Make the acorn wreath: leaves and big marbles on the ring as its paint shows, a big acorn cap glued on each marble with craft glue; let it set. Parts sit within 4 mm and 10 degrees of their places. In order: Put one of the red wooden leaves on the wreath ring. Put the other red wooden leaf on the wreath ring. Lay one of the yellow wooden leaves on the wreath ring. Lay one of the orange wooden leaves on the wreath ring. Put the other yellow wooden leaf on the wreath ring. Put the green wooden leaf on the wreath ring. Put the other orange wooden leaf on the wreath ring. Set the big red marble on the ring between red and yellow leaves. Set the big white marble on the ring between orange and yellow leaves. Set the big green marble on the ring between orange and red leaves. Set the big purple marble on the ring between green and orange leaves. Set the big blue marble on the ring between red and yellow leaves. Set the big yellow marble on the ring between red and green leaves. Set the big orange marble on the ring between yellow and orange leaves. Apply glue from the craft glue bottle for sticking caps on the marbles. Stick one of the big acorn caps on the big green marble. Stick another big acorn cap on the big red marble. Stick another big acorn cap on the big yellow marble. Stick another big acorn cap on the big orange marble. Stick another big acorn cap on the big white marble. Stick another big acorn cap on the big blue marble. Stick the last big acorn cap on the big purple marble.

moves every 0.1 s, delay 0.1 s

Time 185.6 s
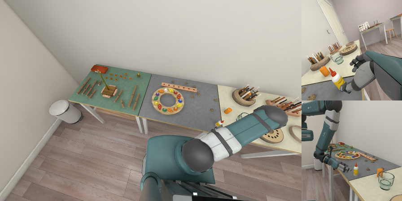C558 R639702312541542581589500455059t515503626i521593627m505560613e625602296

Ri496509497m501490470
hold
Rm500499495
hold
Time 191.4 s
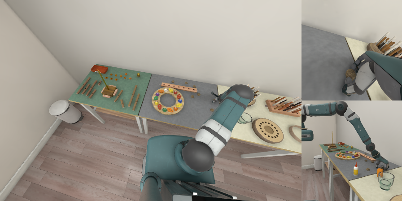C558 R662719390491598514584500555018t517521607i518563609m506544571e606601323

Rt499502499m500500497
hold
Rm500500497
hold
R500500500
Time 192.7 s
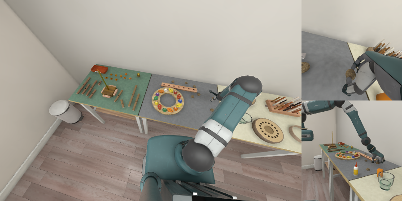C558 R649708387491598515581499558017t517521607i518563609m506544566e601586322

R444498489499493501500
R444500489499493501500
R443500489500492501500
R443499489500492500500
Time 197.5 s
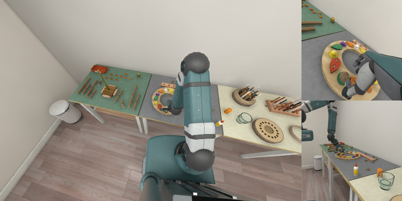C558 R538705363482598504520500598031t516515607i516579608m506543574e544567334

R545492523501516503500i500499500
R548496524501516503500t500503500i500497499m500500499
R549499525501515502500t500501500i500499500m500501500
R549500524502514502500t500502499i500498499m500500499
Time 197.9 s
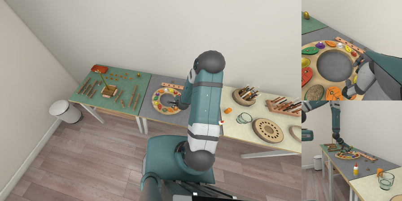C558 R555702373479597510541500591029t516516607i516577607m506543574e555564331

R549500524502514502500i500499500m500500501
R549500524502514502500t500502499i500497499m500500499
R550500524502513502500t500500499i500500501m500500501
R549500523502513502500i500501500
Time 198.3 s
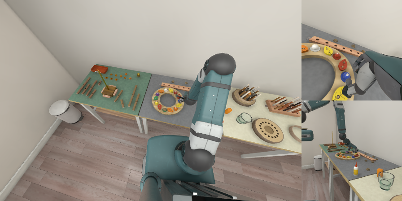C558 R575702384478596516558500581027t516518606i516575607m506544574e566567331

R549501523502512502500
R549504523502511502500t500499500
R547507523503511502500
R541513519503509502500
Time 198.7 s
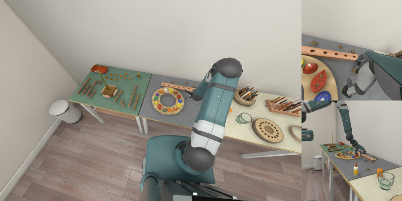C558 R594704394478595522571500570028t516518606i516577607m506544575e575571331

R532518514502507501500
R519519508
R508516502
R502509500
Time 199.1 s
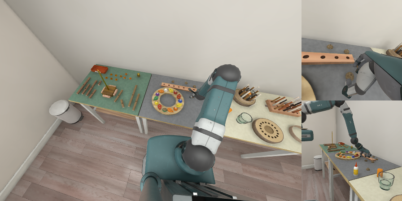C558 R605710399478594526577500564028t516517606i516577607m506544575e581580333

R501503499
hold
hold
R503505502500501500500
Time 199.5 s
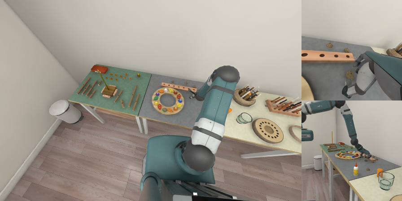C558 R605712399478594526577500564028t516517606i516577607m506544575e582583334

R506510505
R505513504
R503513502t501505500i501495500
R501512501
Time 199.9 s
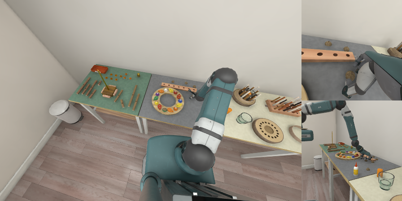C558 R607716401478594526577500564028t516517606i516577607m506544575e583586334

R501510500
R500506500i500495500
Rt500501500
R500500500t500501500i500496500
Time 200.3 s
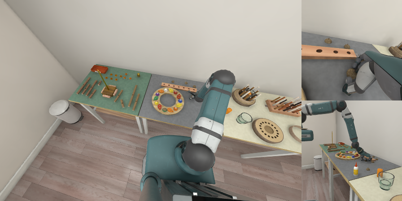C558 R607719401478594527577500564020t517522606i517570607m506544575e583590336

Rt500496500i501496500
Ri501496500
Ri500496500
Ri500496500
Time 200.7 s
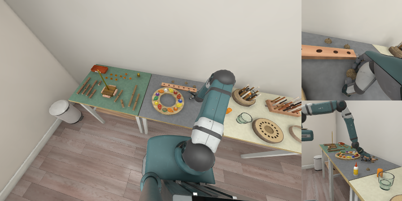C558 R607719401478594527577500564020t517519606i518565607m506544575e583590336

Ri500496500
Ri500496500
Ri500495500
hold
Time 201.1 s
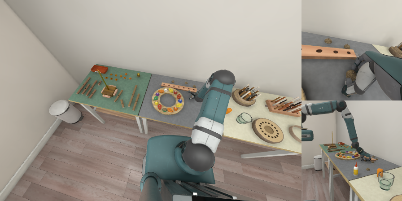C558 R607719401478594527577500564019t517519606i518561608m506544575e583590336

Rt499501500i500500499
Rt499504499i500498498m500500498
Rt500504499m500500497
hold
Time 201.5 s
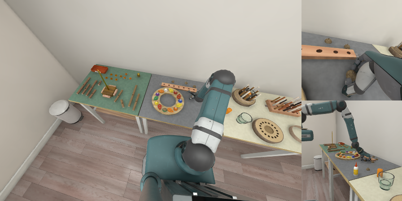C558 R607719401478594527577500564018t516519607i518562608m506544574e583590336

Rm500500497
Rm500500497
Rm500500497
hold
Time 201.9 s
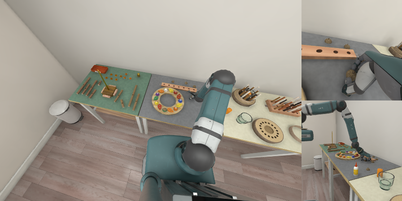C558 R607719401478594527577500564018t517520607i518562608m506544569e583590336

R500500500m500500497
R500496500
R499490500
R496483501m500501498
R491478503500498500500
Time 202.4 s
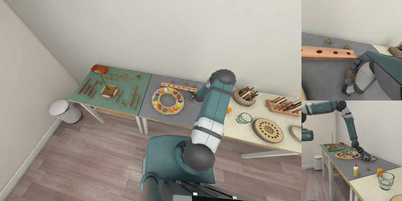C558 R607718401478594527577500564018t517520607i518562608m506544567e583588335

R478477505500496500500
R465479508500493500500
R455484511500491500500
R450490512500490500500
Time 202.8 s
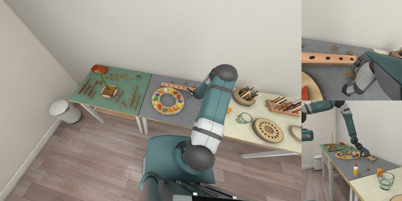C558 R599709403477594526574499568019t517520607i518562608m506545565e578580334

R448496513500490501500
R448499512500490501500
R452500512500491500500
R458501510500492500500
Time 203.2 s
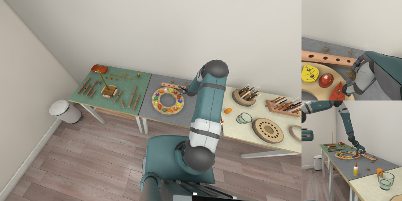C558 R578706407474594522563500577019t517520607i518562608m506545565e567578337

R469503507500494500500
R480504504500496500500
R491503502
R496501501
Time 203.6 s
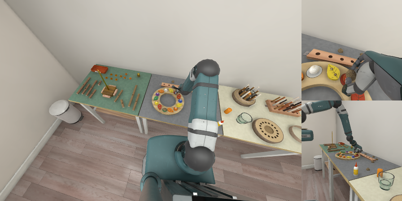C558 R566707410472594519556499583019t517520607i518562608m506545565e561579339

hold
hold
R500505500
R500510500
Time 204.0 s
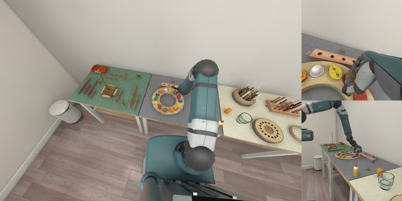C558 R565707411472594519556500583019t517520607i518562608m506545565e560579339

R500511500
R500508500t499501499
R500504500t500501500i500499500
Rt500499500i500501500
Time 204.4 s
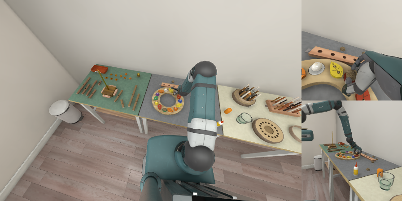C558 R564711411472594519556500583019t517520607i518562608m506545565e560582340

Rt500497500i500503500
Rt499494501i499506500
Rt498492506i498515500m500499504
Rt499497502m500500506
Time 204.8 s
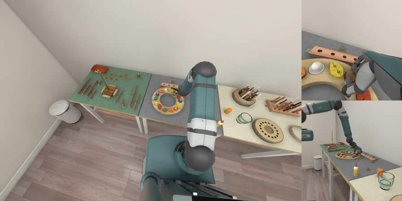C558 R564712411472594519556500583023t517517607i518565608m506545565e560583340

Rt500501498m500499507
Rt500502496m500500505
R500500499
R499500498m500500502
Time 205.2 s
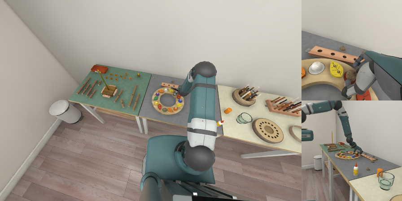C558 R564712411472594519556500583031t516515608i516578608m506544572e560583340

hold
hold
hold
R501492500
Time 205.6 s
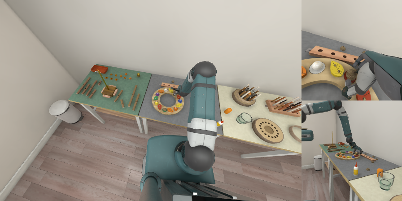C558 R564712410472594519556500583031t516515607i516578608m506544574e560582340

R505484499499501500500
R518480498499504500500
R531481498500506500500
R542486497500508500500
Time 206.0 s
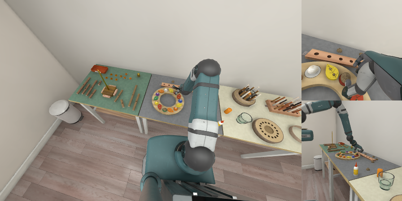C558 R569705410472594520558500581031t516515607i516578608m506544574e562578338

R549492496500509500500t500501500
R552497496500510500500t500503500i500498500m500500499
R553499496500510500500t500501500i500501500m499500500
R553500496500509500500t500502500i500498499m500500499
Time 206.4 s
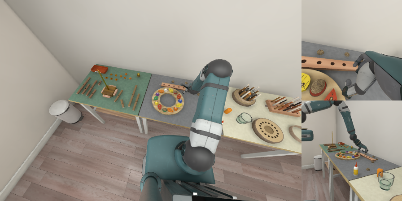C558 R588703409475594523569500573029t516517607i516577608m506544574e570576335

R553501495500509500500t500500499m500500501
R553503495500509500500i500499500
R552507495500508500500
R544514496500507499500
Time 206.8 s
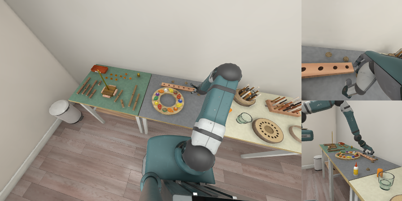C558 R610703407478594526577501563028t516517606i516576607m506544575e580579332

R534519497500505500500
R520519498500503500500
R509515498
R503509499
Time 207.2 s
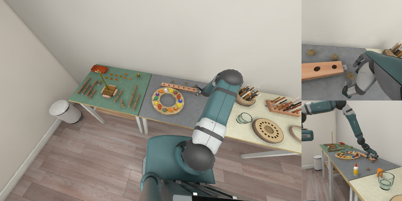C558 R621711406480594527581501558028t516518606i516577608m506544575e587586332

hold
hold
hold
R503505501501500500500
R506510503501501500500
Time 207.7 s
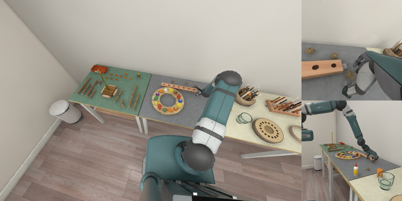C558 R622712406480594527581500558028t516518606i516577608m506544575e588588333

R506513504
R504513502t501505500i501495500
R502511501
R501510500i501495500
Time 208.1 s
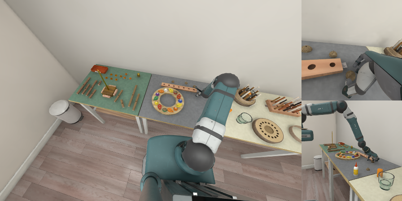C558 R624717408480594528582500557027t516518606i516576608m506544575e589593333

R500506500i500495500
Rt500501500i500495500
Rt500501500i500495500
Rt500496500i501495500
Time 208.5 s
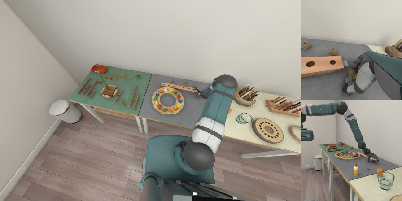C558 R624719408480594528582500557019t517523606i517569608m506544575e590596334

Ri501495500
Ri501495500
Ri500495500
Ri500495500
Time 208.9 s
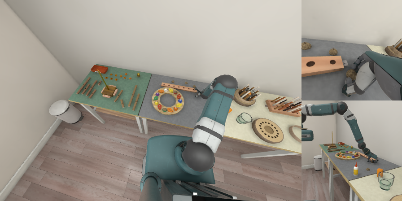C558 R624719407480594528582500557019t517519606i518563608m506544575e590596334

Ri500497500
Rt499502500i500498499m500500499
Rt500504499i501498498m500500497
Ri501497498
Rm500500497
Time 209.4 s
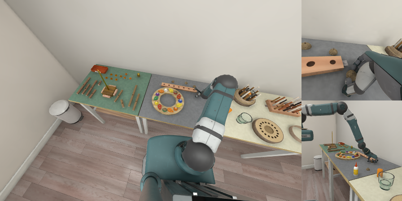C558 R624719407480594528582500557018t517520607i518562609m506544573e590596334

Rm500500497
Rm500500497
Rm500500497
Rm500500497
Rm500500497
hold
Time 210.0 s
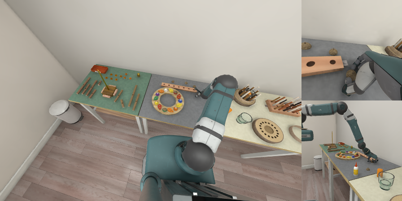C558 R624719407480594528582500557018t517520607i518562609m506544568e590596334

R500499500
R500495500
R500490500
R496483499500499500500
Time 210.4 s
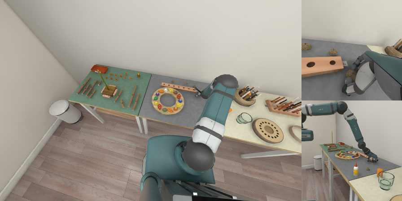C558 R624718407480594528582500557018t517520607i518562609m506544566e589595334

R490478498500498500500
R477477494500496500500
R463480491500495500500
R453486489500493500500
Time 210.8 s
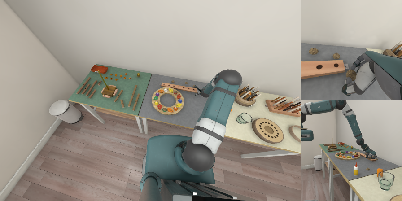C558 R618710406480594528580500560018t517520607i518562609m506544566e587587333

R449492488500492500500
R447496488499492500500
R446499488499492501500
R445500488500491501500
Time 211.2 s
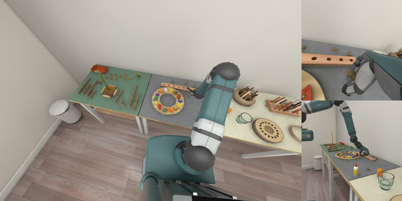C558 R597706400477594525573499568018t517520607i518562609m506544566e578578333

R446500489500491500500
R446499489500490500500
R445499488500490500500
R445499488500490501500
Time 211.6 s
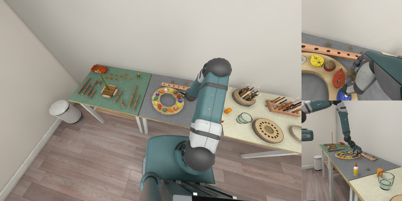C558 R575706395474594522563499577018t517520607i518562609m506544566e568574334

R445500488499489501500
R446500488499489500500
R446499488500488500500
R445499488500488500500
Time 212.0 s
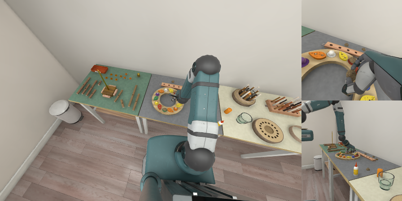C558 R554706390471594517551500586018t517520607i518562609m506544566e557572335

R445499488500488501500
R445500488500488501500
R446500488500488501500
R450501488500489500500
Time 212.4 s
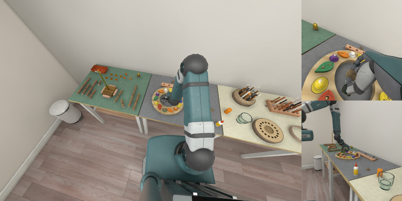C558 R532706384468594512535499594018t517520607i518562609m506544566e544571335

R457502490500490500500
R468504493500493500500
R479505495500496501500
R490503497500498501500
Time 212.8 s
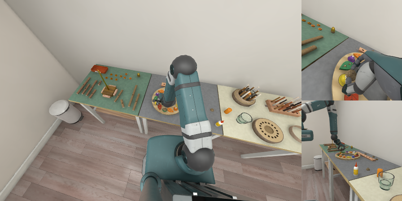C558 R517707381467594508523500597018t517520607i518562609m506544566e534571335

R496501499
hold
hold
R500503500
